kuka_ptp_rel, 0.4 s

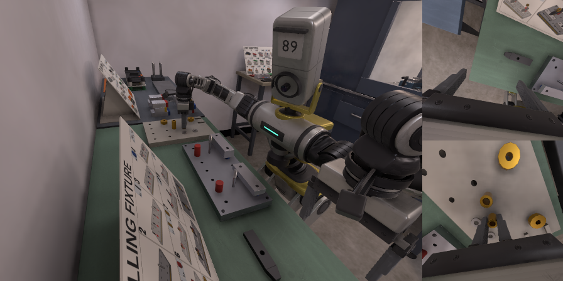R joints 124 83 -102 124 -74 106 -113, 313 -346 25, 0 0 -100, -43 -90 0, 19. L joints 162 69 -130 99 -63 115 -152, 336 391 154, 0 0 -100, 0 -100 0, 110. Torso joints 239. Base. Camera 632 474 449, -43 -75 -50, -88 47 6

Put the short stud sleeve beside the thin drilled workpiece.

R: PTP_REL {A1 8.61, A2 -9.60, A3 2.07, A4 -5.33, A5 10.57, A6 5.35, A7 6.64}
R: GRIP(7.0)
L: PTP_REL {A1 -0.06, A2 -0.03, A3 -0.02, A4 0.00, A5 -0.01, A6 -0.06, A7 0.00}
